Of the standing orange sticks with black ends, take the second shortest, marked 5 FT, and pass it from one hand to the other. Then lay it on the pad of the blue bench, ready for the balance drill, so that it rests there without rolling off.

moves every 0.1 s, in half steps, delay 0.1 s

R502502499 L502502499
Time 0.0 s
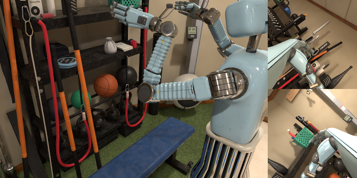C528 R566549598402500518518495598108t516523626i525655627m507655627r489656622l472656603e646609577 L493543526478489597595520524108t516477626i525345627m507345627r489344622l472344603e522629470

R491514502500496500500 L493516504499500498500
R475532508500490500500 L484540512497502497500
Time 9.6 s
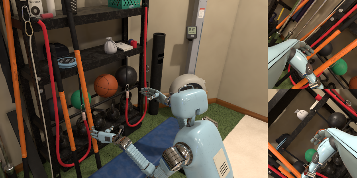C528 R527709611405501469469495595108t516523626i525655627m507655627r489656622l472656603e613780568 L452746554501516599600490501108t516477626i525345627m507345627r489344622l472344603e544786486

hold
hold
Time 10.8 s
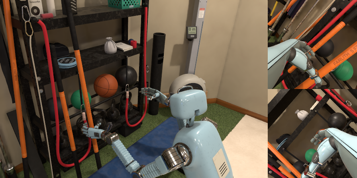C528 R527708610405500469469495595108t516523626i525655627m507655627r489656622l472656603e611781568 L429756577499516599600492502086t516464627i525362627m506362627r489362622l472359606e519780483

L453524546498496501500t500500499e471456543
L464518531t500497500i500503500m500502500e479464534
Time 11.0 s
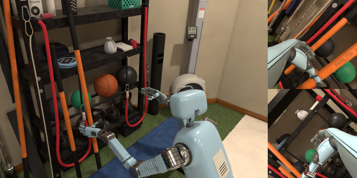C528 R528708610405500469469495595108t516523626i525655627m507655627r489656622l472656603e611781568 L422759584499516599600492503084t516463627i525363627m506362627r489362622l472359606e513773490

L476512521500498500500t500496500i500501500m500501500
L488506510t500497500i500502500m500501500
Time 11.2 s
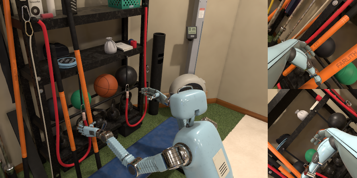C528 R528708610405500469469495595108t516523626i525655627m507655627r489656622l472656603e611781568 L419760586498516599600493503080t516460627i525364627m506363627r489362622l472359606e511770492

Lt500499500i500498500m500499500
hold
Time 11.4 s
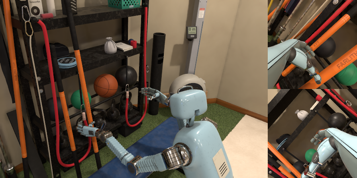C528 R527708610405500469469495595108t516523626i525655627m507655627r489656622l472656603e611781568 L419761586498516599600493503078t516458627i525364627m506363627r489362622l472359606e511770492

hold
L502504514t500495500i500505500m500505500r500505500l500505500
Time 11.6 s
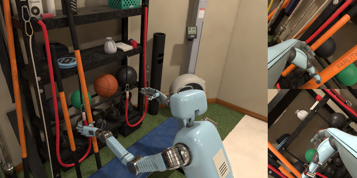C528 R527708610405500469469495595108t516523626i525655627m507655627r489656622l472656603e611781568 L419761586498516599600492503079t516459627i525363627m506363627r489362622l472359606e511770492

L501504528i500505500
R500502500 L501506538t500495500i500505500m500505500r500505500l500505500
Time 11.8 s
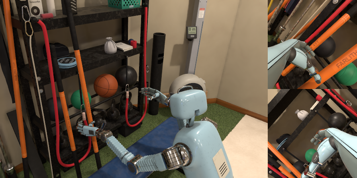C528 R527708610405500469469495595108t516523626i525655627m507655627r489656622l472656603e611781568 L419761589498516599600492503074t517456628i525365627m506365627r489365622l472363606e511769493

L501506541t500496500i500505500m500505500r500505500l500505500
L502508546t500496500m500502500
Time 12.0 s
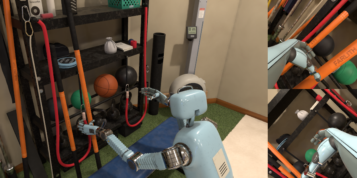C528 R527708610405500469469495595108t516523626i525655627m507655627r489656622l472656603e610781568 L419761594498516599600492503066t517452628i525369627m506369627r489368622l472366606e511765499

L501508544t499498500m500503500l500502500
L500508540
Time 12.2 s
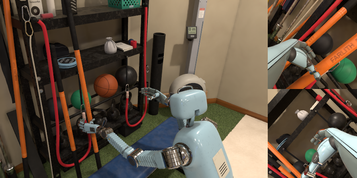C528 R527708610405500469469495595108t516523626i525655627m507655627r489656622l472656603e610781568 L419762598498516599600493503063t517450628i525371627m506370627r489370622l472368606e512763501

L499506535t500494500i500506500m500506500r500506500l500506500
L499506527t500488499i500512500m500512500r500512500l500512500
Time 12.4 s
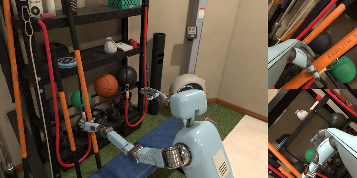C528 R527708610405500469469495595108t516523626i525655627m507655627r489656622l472656603e610781568 L419763602498516599600493503061t516450628i525372627m506372627r489371622l472369606e512759506

L500506518t500488499i500512500m500512500r500512500l500512500
L498504510t500501500i500512500m500512500r500512500l500512500
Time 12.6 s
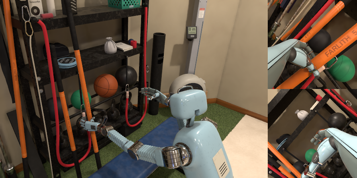C528 R527708610405500469469495595108t516523626i525655627m507655627r489656622l472656603e610781568 L420763605498516599600493503043t516441627i525382627m506382627r489381622l472379606e512754509

L495504504i500505500m500505500r500505500l500505500
Li500505500m500505500r500505500l500505500
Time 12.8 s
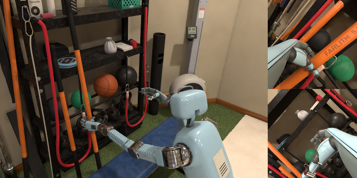C528 R527708610405500469469495595108t516523626i525655627m507655627r489656622l472656603e611781568 L419763605498516599600493503041t516444628i525387627m506387627r489387622l472385606e512754510

R500502500 Li500505500m500505500r500505500l500505500
Ll500505500
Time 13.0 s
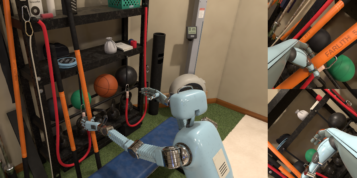C528 R527708610405500469469495595108t516523626i525655627m507655627r489656622l472656603e610781568 L419763605498516599600492503040t516446628i525389627m506389627r489389622l472387606e512754510

Li500499500m500505500r500505500l500505500
Lt500492500i499504499m500501499r500504500
Lt500484499i499509498m500503499r500502500
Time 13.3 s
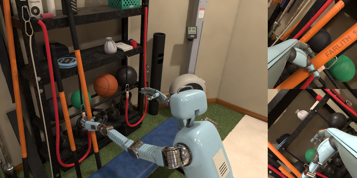C528 R527708610405500469469495595108t516523626i525655627m507655627r489656622l472656603e610781568 L419763605498516599600492503040t516447628i525390628m506391628r489391622l472391606e512754510

Lt501477498i499514497m500506498r500503499
Lr500504499
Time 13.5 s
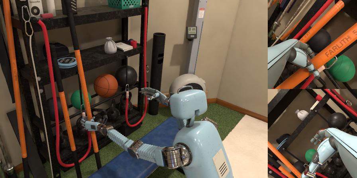C528 R527708610405500469469495595108t516523626i525655627m507655627r489656622l472656603e610781568 L419763605498516599600493503036t516443628i525390627m506391627r489391623l472392606e512754510

Lt501480498i499515497m500509498l500501500
Lt501482497
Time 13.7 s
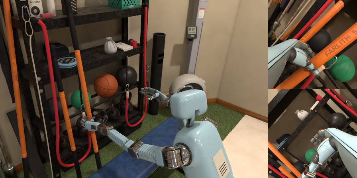C528 R527708610405500469469495595108t516523626i525655627m507655627r489656622l472656603e610781568 L419763605498516599600493503034t516440628i525390627m506391627r489391623l472392606e512754510

hold
hold
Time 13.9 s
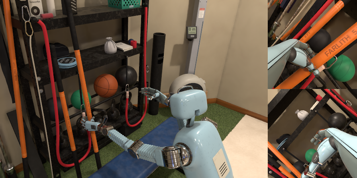C528 R527708610405500469469495595108t516523626i525655627m507655627r489656622l472656603e610781568 L419763605498516599600493503033t516440628i525390628m507391628r489391623l472393606e512754510

Rt500508501i500488500m500488500r500488500l501494503 L502502496
Rt500510502l500491503 L509500489501500502500
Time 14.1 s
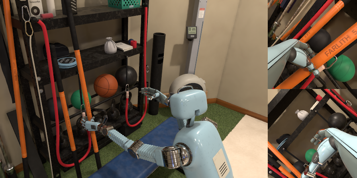C528 R527708610405500469469495595108t516523626i525655627m507655627r489656622l472656603e610781568 L419763605498516599600493503034t516441628i525390628m507391628r489391623l472393606e512754510

Rt500511500i500488500m500488500r500488500l500488502 L520498480504500505500
Rt500507499i500495500m500495500r500495500l500495500 L526498472507500505500
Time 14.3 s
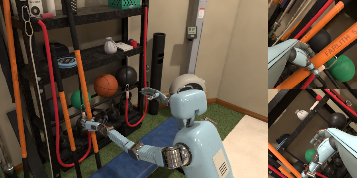C528 R527708610405500469469495595097t516531628i525644627m506644627r489645622l473647607e611781568 L421763604498516599600494503033t516440628i525390628m507390628r489390623l472393606e514760507

R502502499i500495500m500495500r500495500l500496499 L531498463507500505500
R500502500i500496500m500496500r500496500l500498499 L537496457508502506500
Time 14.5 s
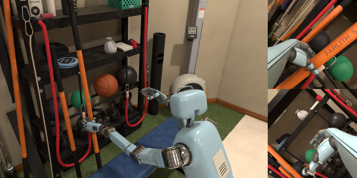C528 R527708610405500469469495595091t516534629i525641627m506641627r489642622l473643607e611781568 L423762601497514599600495503033t517439628i525389628m507390628r489390623l472393606e516763506

R487502498t500504499 L543496452511502506500
R472502495500498500500t500504500r500499500l500499500 L546498449511500506500
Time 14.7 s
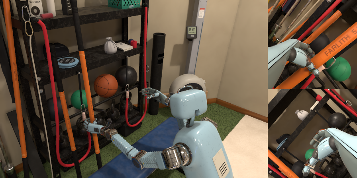C528 R527708610405500469469495595086t516536627i525638627m506639627r489639622l473642606e611781568 L427761596497511599600497503033t517439628i526389628m507390628r489390623l472393606e520770501

R457502493501496502500t500502500i500498500m500499500 L545498448509500508500
R444502490501496502500t500504501i500496501m500498500 L543498449509502508500e526544448
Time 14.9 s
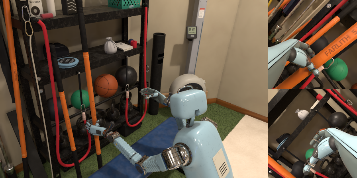C528 R523708609405500468468495595082t516539627i525637627m506637627r489638622l473641606e607781568 L433760589496506600600500504033t516439628i526390628m507390628r489390623l472393606e527779494

R434502488500496500500t500501500i500501500m501500500 L540486458509504508500
R429502488500496500500i500502500m500501500 L538468470508506506500
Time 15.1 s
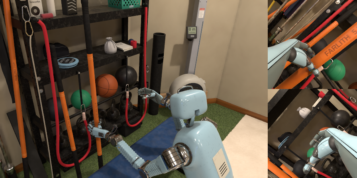C528 R518708609406500467467494594080t516540627i525635628m506637627r489638622l473641606e605780567 L437760585497504600600503503033t516439628i526390628m507390628r489390623l472393606e529781491

R427502486500494500500m500501500 L530444492507512505500
R427500486500494500500 L522428510503514503500
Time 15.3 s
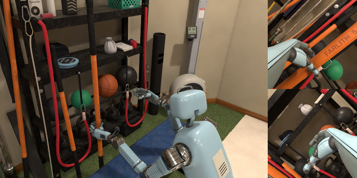C528 R510708607406500465465494594080t516540627i525637628m507637627r489638622l473641606e599779567 L441758581498502600600504502033t516439628i525390628m507390628r489390623l472393606e531784487

R426502487500496500500 L519434518501516502500
R426502487498496501500 L520448523501518502500
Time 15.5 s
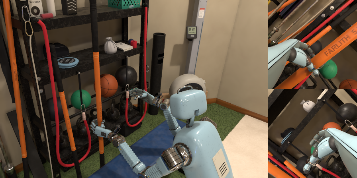C528 R502708606407500462462494593080t516541627i525637628m507637627r489638622l473641606e594778567 L443751582503501600600505497033t516439628i525390628m507390628r489390623l472393606e527784485

R426502487498496501500 L520464523501520502500
R427502486500494500500 L518468521501518502500
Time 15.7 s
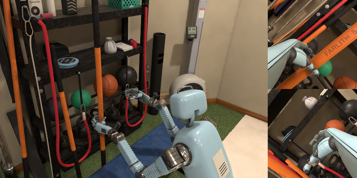C528 R492708604408500460460495592080t516541627i525637628m507637627r489638622l473641606e586775565 L446745586511500599599505489033t516439628i525390628m507390628r489390623l472393606e520781482

R433502487 L516472518500516500500
R440502489500496500500 L513476515500514500500
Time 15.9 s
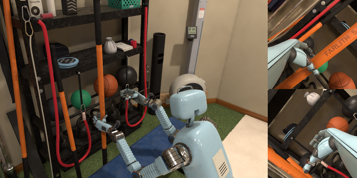C528 R486709603409500459459494591080t516541627i525637628m507637627r489638622l473641606e584774565 L448742587516500599599505484033t516439628i525389628m507390628r489390623l472393606e518780482

R450502491 L510482512501510502500
R461502494500498500500 L509486511501508502500
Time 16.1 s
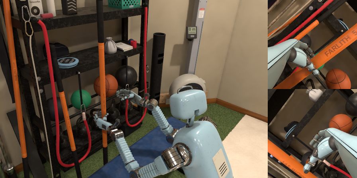C528 R477709601410500457457494590080t516541627i525637628m507637627r489638622l473641606e578771563 L450740590523500597597505478033t516439628i525390628m507390628r489390623l472393606e514778481

R473502497 L508488506500506500500e475484495
R483500496 L504492502500504500500t502483498i498517495m499510496
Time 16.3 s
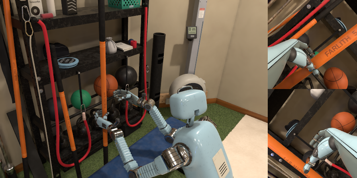C528 R473709601410500456456494590080t516541627i525637628m507637627r489638622l473641606e576770563 L451739591525500597597505475033t516439628i525390628m507390628r489390623l472393606e512777480

L503494500
R499502498
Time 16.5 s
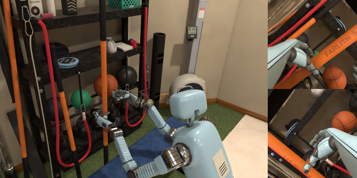C528 R472709600410500456456494590080t516541627i525637628m507637627r489638622l473641606e576770563 L451738591526500596596505474033t516439628i525390628m506390628r489390623l472393606e511777479

hold
R502500499
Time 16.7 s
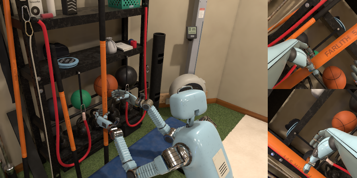C528 R471709600410500456456494590080t516541627i525637628m507637627r489638622l473641606e576770563 L451738591526500596596505474033t516439628i525390628m506390628r489390623l472393606e511777479

hold
hold
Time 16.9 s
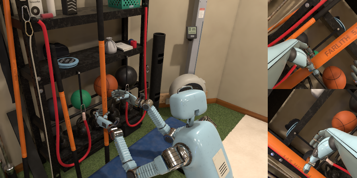C528 R471709600410500456456495590080t516541627i525637628m507637627r489638622l473641606e575770563 L451738591526500596596505474032t517439628i525390628m506390628r489391623l472393606e511777479

hold
R503498497 L502496499
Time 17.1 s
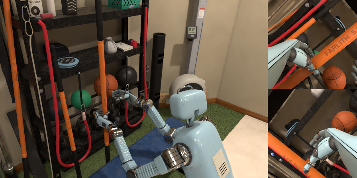C528 R471709600410500456456494590080t516541627i525637628m507637627r489638622l473641606e575770563 L451738591526500596596505474032t517439628i525390628m506391628r489391623l472393606e511777479

hold
hold
